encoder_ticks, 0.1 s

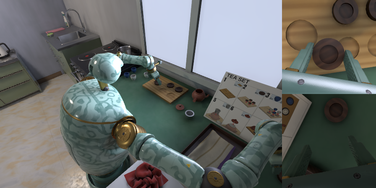R joints 141 79 -122 81 -126 92 -160, 549 -625 866, 24 -25 -94, -72 -70 0, 72. L joints 115 38 -92 102 108 -91 76, 617 144 861, 32 -11 -94, -28 -96 1, 58. Torso joints 149. Base. Camera 13 -567 1519, 40 66 -64, 80 -59 -12
3648,2951,665,2966,609,3094,224,72,3354,2483,1000,3210,3274,1007,2915,58,149,0,0,2048

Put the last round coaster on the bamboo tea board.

3584,2907,672,2831,675,3018,192,72,3350,2436,988,3203,3256,1011,2968,48,149,0,0,2048
